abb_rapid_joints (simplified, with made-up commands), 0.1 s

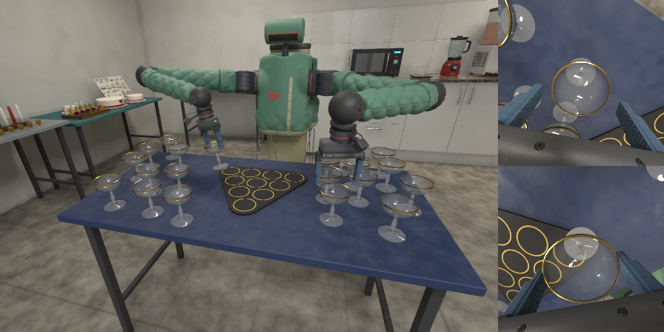R joints 105 59 -106 124 -82 71 -85, 637 -212 847, 3 21 -98, -52 -83 -19, 91. L joints 91 45 -87 86 -90 93 -122, 890 292 869, 0 0 -100, 28 -96 0, 102. Torso joints 496. Base. Camera 1589 240 1220, -87 -27 -42, -28 96 -3
T_ROB_R: MoveAbsJ [104.9,58.7,-106.3,124.4,-82.0,71.1,-84.7], v10, fine, tool0;
T_ROB_R: g_MoveTo 90.8;
T_ROB_L: MoveAbsJ [90.9,44.6,-87.0,86.0,-89.9,93.1,-122.5], v10, fine, tool0;
T_ROB_L: g_MoveTo 102.0;
Set_torso [495.9];
Set_base [0.0,0.0,0.0];

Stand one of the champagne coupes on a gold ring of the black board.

T_ROB_R: MoveAbsJ [105.8,54.5,-105.2,124.2,-81.2,72.0,-80.7], v200, fine, tool0;
T_ROB_R: g_MoveTo 86.8;
